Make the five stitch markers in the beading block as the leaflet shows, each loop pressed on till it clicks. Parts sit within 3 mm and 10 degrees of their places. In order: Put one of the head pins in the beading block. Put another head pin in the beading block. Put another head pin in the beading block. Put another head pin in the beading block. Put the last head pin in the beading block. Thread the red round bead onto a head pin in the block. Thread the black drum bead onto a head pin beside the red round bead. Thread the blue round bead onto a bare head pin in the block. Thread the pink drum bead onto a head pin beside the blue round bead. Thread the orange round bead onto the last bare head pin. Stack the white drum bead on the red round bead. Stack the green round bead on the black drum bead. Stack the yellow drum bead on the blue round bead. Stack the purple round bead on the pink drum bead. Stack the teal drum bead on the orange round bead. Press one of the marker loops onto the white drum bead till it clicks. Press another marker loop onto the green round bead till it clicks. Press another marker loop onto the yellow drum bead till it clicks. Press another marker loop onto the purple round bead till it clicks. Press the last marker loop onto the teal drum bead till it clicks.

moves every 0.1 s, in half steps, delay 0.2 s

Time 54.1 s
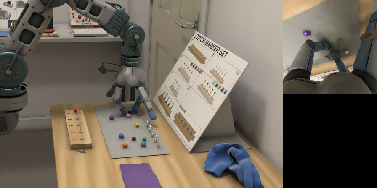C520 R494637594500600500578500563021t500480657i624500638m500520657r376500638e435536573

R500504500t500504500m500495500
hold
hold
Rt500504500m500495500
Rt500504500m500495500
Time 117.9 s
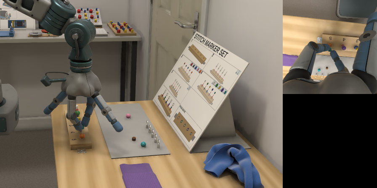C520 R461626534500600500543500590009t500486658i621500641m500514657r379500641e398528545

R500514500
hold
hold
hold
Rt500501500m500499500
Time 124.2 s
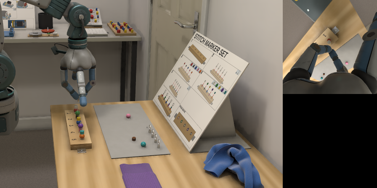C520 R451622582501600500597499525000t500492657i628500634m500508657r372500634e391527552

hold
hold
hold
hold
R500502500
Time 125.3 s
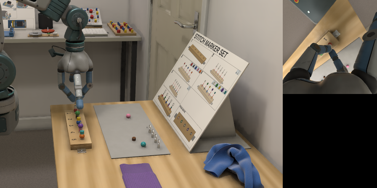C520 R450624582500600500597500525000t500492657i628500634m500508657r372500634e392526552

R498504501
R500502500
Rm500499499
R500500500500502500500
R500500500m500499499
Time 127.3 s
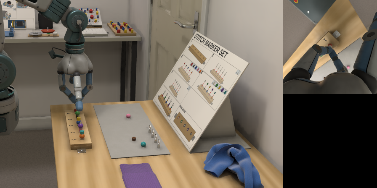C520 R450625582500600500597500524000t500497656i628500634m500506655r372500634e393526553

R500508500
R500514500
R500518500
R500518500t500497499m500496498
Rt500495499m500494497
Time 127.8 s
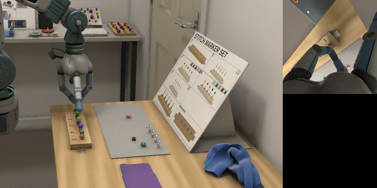C520 R450626582500600501597500524000t500497655i628500634m500506655r372500634e393526553

R502508499t500494498m500492495
R499500498t500495500m500491496
R499498498t500498501
R498498501t500503503m500494498
hold
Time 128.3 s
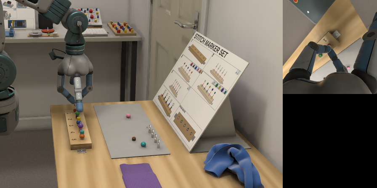C520 R450626582500600500597500524000t500490654i628500634m500501653r372500634e393527553

R500500500
Rm500502498
Rt500501500m500503499
R500502500t500498500m500501500
R500500500t500495500m500501500
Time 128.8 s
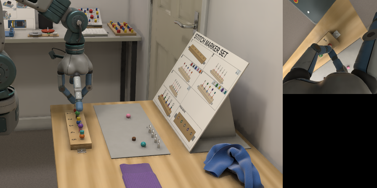C520 R450626582500600500597500524000t500495656i628500634m500506654r372500634e393526553

R500498500t500492501m500503500
R500496500t500491501m500506500
R502486499500498500500t500487501i498500502m500514501r502500502
R504472498i497500503m500513502r503500503
R517458493500496500500i497500503r503500503
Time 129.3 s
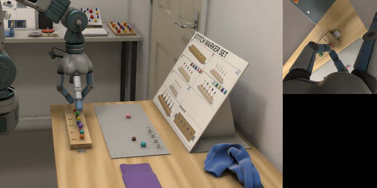C520 R450624582500600500597500525010t500484657i628500634m500512655r372500634e392526552

R536452487t500498501i498500502m500504502r502500502
R565464475498496501500i498500502
R591486464498496501500t500501500r501500501
R602506459500496500500r501500501
R602518459499496498500
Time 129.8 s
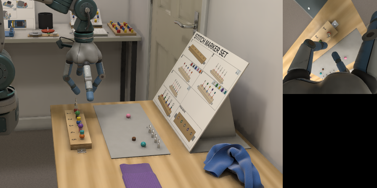C520 R463615577500600500596500528025t500478658i625500638m500522657r375500637e398527555

R600526460499494498500e590520508
R603532461t500501500m500499500e592528502
R602534459499496498500
R600534460498496496500
R595530462498496496500
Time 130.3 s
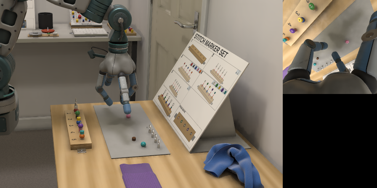C520 R489622566499600501595501532023t500479657i624500638m500521657r376500638e423532557

R587526465499496498500
R570518475499496498500
R551510483498496496500
R526504489
R509502496
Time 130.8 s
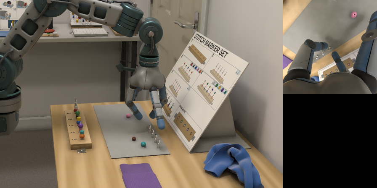C520 R510627558499600501593500536023t500479657i624500638m500521657r376500638e441541557

hold
hold
R500514500
R500528500
R500534500
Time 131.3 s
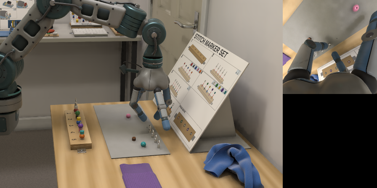C520 R511628558500600500593500536023t500479657i624500638m500521657r376500638e441542557

R500532500
R500524500500500500500
R500516500
R500508500
hold
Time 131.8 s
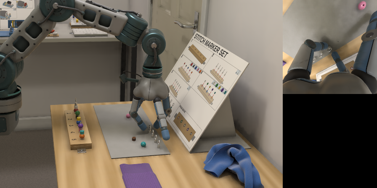C520 R511635558500600500593500536023t500479657i624500638m500521657r376500638e444544557

hold
hold
Rt500512500i502500497m500493500r497500497
hold
Rt500511499i502500498m500493500
Rm500492499
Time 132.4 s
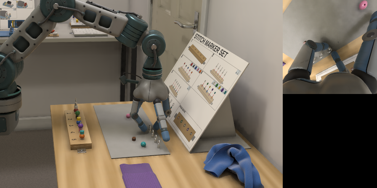C520 R511636558500600500593500536010t500488658i625500636m500516657r374500636e444544557

Rm500493498
Rm500495499
hold
hold
hold
R496488502
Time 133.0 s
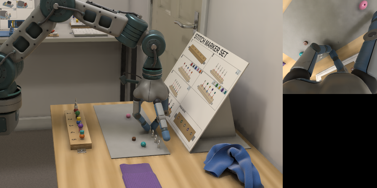C520 R511636558500600500593500536000t500492657i626500636m500509657r373500635e444544557

R490478502500502500500
R470472506500504500500
R450472510500504500500
R430472514500504500500
R417472520501504502500
R411474520501504502500
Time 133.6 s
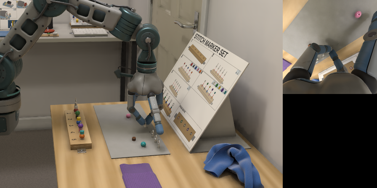C520 R503630559501600500594499534000t500492657i626500636m500508657r373500635e433537557

R408476519501504502500
R408478519501504502500
R409478521501506502500e416480486
R407482522
R406484520501504502500
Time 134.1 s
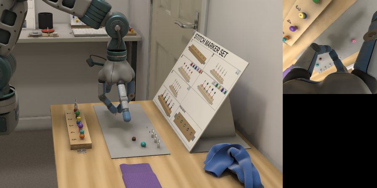C520 R480623564501600500595499530000t500492657i626500636m500508657r373500635e411529555

R413490519501504502500
R419496519502504504500
R436504514502504504500
R459508511501504502500
R481508506
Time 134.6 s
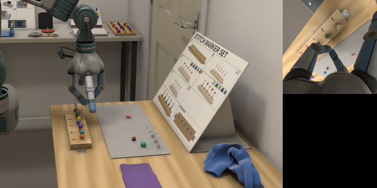C520 R457621569501600500597499526000t500492657i626500636m500508657r373500635e391526551

hold
R497500499
hold
R500500500
hold
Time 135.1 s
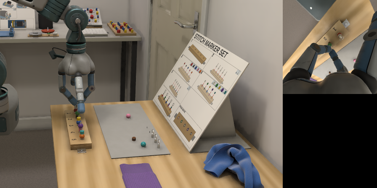C520 R453622570500600500597500524000t500492657i626500636m500508657r373500635e390526551

hold
R500504500
R500508500
R500510500
R500508500
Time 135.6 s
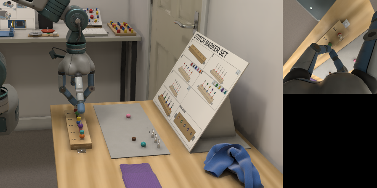C520 R453623570500600500597500524000t500492657i626500636m500508657r373500635e390526551

R500508500
R500508500
R500506500
R500504500
hold
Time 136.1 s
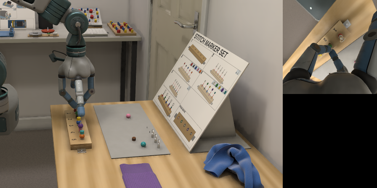C520 R453625570500600500597500524000t500492657i626500636m500508657r373500635e391526551

hold
Rt500503498m500495496
Rt500506496m500492494
Rt500508495m500490494
Rt500509494m500489492
Rt500509495m500487492
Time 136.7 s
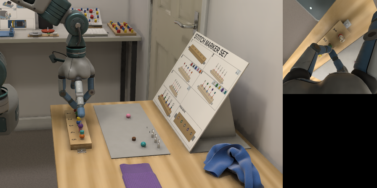C520 R453625570500600500597500524000t500494655i626500636m500506654r373500635e391526551

Rm500486491
hold
Rt500508497
hold
hold
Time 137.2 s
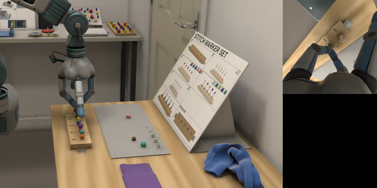C520 R453625570500600500597500524000t500496655i626500636m500505654r373500635e391526551

hold
hold
hold
R500504500
R500508500
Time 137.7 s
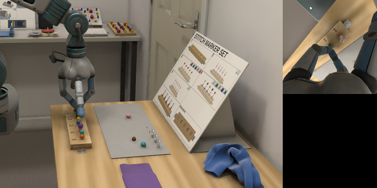C520 R453625570500600500597500524000t500497655i626500636m500506654r373500635e391526551

R500514500
R500518500t500499500m500498499
R500518500t500498499m500496498
R500514500t500496499m500494497
R500508500m500493497
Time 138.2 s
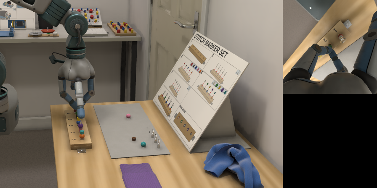C520 R453626570501600500597499524000t500496654i626500636m500505654r373500635e392526551

R500500500t500498501m500492497
R500498500t500500502
Rt500503503m500495498
Rt500505500m500502500
Rt500506499m500503499
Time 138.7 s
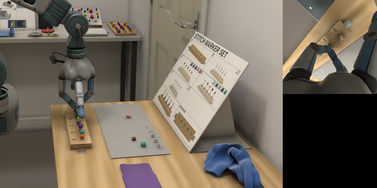C520 R453626570500600500597500524000t500493656i626500636m500503654r373500635e392526551

Rt500506497m500504500
Rt500505496m500501498
Rt500503495m500496496
Rt500500496m500492496
R500500500t500499499m500498499
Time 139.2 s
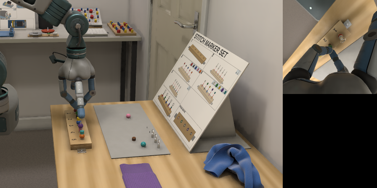C520 R453626570500600500597500524000t500497654i626500636m500508654r373500635e392526551

R500498500t500499502m500504502
R500496500t500497502m500508502
R500496500t500494501m500510501
R500490500t500484501i499500501m500513501r501500501
R500480500t500486502m500509502r502500502
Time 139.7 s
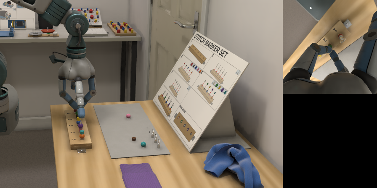C520 R453625570500600500597500524002t500492655i626500636m500513655r373500635e392526551

R509464496i498500502
R527450491m500502502r502500502
R553458482
R580478473
R597498468
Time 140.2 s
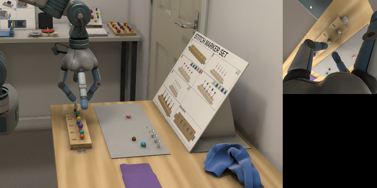C520 R458616568501600500597499524024t500479657i625500637m500522657r375500637e392526552

R602514464
R600524464m500499500
R600530464t500501500
R601532466
R601534466e592540496
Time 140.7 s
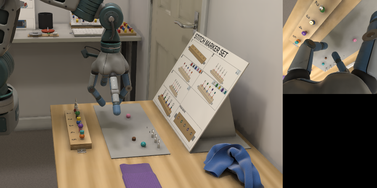C520 R484619559499600501597501524024t500479657i624500638m500521657r375500638e417530555

R596532466e586546492
R591528468
R576520475
R558512482
R534506488
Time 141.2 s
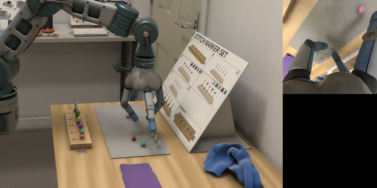C520 R508627551499600501597501524023t500479657i624500638m500521657r375500638e439542553

hold
R504500500
hold
hold
R500510500
